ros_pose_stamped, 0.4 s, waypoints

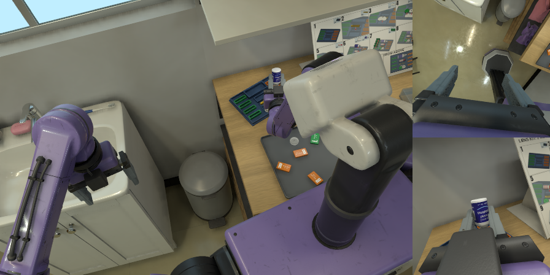R 661 -256 928, 89 -45 -3, -45 -89 0, 31. L 340 341 1205, 0 0 -100, 0 -100 0, 94. Base. Camera -71 197 1827, 56 -12 -82, -39 -91 -14
right_pose: {position: {x: 0.6605, y: -0.2559, z: 0.9281}, orientation: {x: 0.699, y: -0.166, z: 0.677, w: 0.161}}
right_gripper: {position: 0.0306}
left_pose: {position: {x: 0.3396, y: 0.3406, z: 1.2046}, orientation: {x: 1.000, y: 0.000, z: 0.000, w: 0.001}}
left_gripper: {position: 0.0940}
base: {forward: 0.0000, left: 0.0000, turn_left: 0.000}

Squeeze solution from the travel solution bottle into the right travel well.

right_pose: {position: {x: 0.6610, y: -0.2565, z: 0.9275}, orientation: {x: 0.699, y: -0.169, z: 0.677, w: 0.159}}
right_gripper: {position: 0.0010}
left_pose: {position: {x: 0.3405, y: 0.3409, z: 1.2048}, orientation: {x: 1.000, y: 0.004, z: -0.001, w: 0.000}}
